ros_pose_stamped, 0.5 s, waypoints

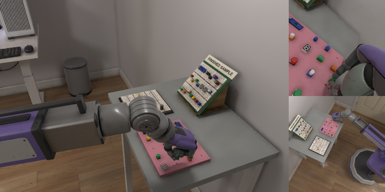R 723 73 850, 0 0 -100, 96 29 0, 0, tips 16 38 122, 16 60 122, 7 33 79, -8 29 71, -17 31 63. Camera 597 -387 1379, 5 83 -56, 100 -7 -1
pose: {position: {x: 0.7232, y: 0.0734, z: 0.8500}, orientation: {x: 0.596, y: 0.803, z: -0.001, w: 0.001}}
gripper: {position: 0.0000}
thumb: {thumb_x: 0.0155, thumb_y: 0.0385, thumb_z: 0.1216}
index: {index_x: 0.0161, index_y: 0.0599, index_z: 0.1218}
middle: {middle_x: 0.0066, middle_y: 0.0334, middle_z: 0.0787}
ring: {ring_x: -0.0080, ring_y: 0.0294, ring_z: 0.0711}
little: {little_x: -0.0170, little_y: 0.0308, little_z: 0.0633}

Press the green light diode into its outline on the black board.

pose: {position: {x: 0.7148, y: 0.1039, z: 0.8700}, orientation: {x: 0.593, y: 0.805, z: 0.003, w: 0.003}}
thumb: {thumb_x: 0.0156, thumb_y: 0.0431, thumb_z: 0.1202}
index: {index_x: 0.0161, index_y: 0.0578, index_z: 0.1218}
middle: {middle_x: 0.0066, middle_y: 0.0331, middle_z: 0.0786}
ring: {ring_x: -0.0082, ring_y: 0.0292, ring_z: 0.0699}
little: {little_x: -0.0162, little_y: 0.0311, little_z: 0.0645}
